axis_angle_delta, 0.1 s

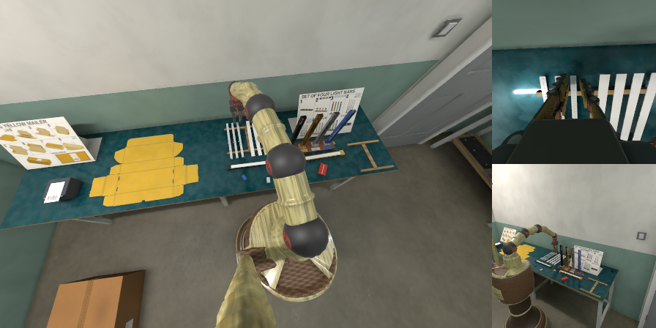R 836 123 794, 5 0 -100, 1 -100 0, 25. Base. Head -9 64. Camera 43 184 1726, 42 -7 -90, -15 -99 0

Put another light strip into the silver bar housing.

position: 0.0 0.0 -1.6
base: 0.0 0.0 0.0
